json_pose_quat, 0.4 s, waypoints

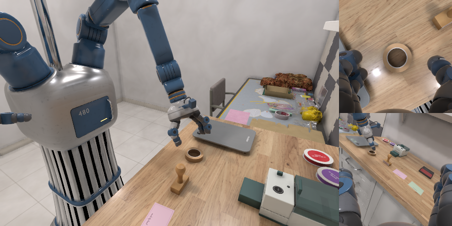R 309 -318 219, 81 58 -7, 57 -76 30, 115, tips 0 -72 116, 15 70 117, -15 70 117. L 601 55 85, 52 -19 -83, -46 -88 -8, 87, tips 0 56 116, 15 -54 118, -15 -54 118. Camera 808 -429 412, -46 77 -43, 86 52 0
{"right": {"position": [0.309, -0.318, 0.219], "rotation": [0.107, -0.653, -0.330, -0.673], "gripper": 0.115, "thumb": [0.000, -0.072, 0.116], "index": [0.015, 0.070, 0.117], "middle": [-0.015, 0.070, 0.117]}, "left": {"position": [0.601, 0.055, 0.085], "rotation": [0.030, 0.926, -0.241, 0.289], "gripper": 0.087, "thumb": [0.000, 0.056, 0.116], "index": [0.015, -0.054, 0.118], "middle": [-0.015, -0.054, 0.118]}}

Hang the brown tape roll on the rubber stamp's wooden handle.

{"left": {"position": [0.606, 0.051, 0.067], "rotation": [0.028, 0.925, -0.241, 0.291]}}
